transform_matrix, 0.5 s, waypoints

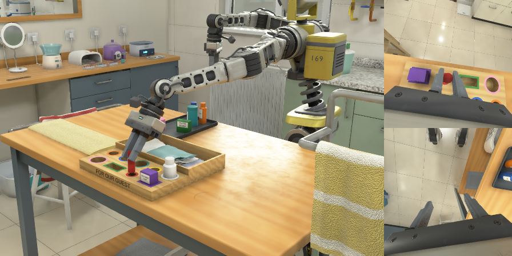R 429 25 183, 0 1 -100, -31 95 1, 75. L 167 882 91, 12 56 -82, 98 -20 1, 21. Base. Camera -643 1752 553, 54 -78 -31, -82 -57 1
right matrix: -0.952 -0.306 -0.001 0.429 -0.306 0.952 0.006 0.025 -0.001 0.006 -1.000 0.183; gripper: 0.075
left matrix: 0.161 0.979 0.123 0.167 0.801 -0.203 0.564 0.882 0.577 0.008 -0.817 0.091; gripper: 0.021
base: 0.000 0.000 0.000

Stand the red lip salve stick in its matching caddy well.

left matrix: 0.161 0.979 0.123 0.168 0.801 -0.203 0.563 0.882 0.577 0.007 -0.817 0.086; gripper: 0.018
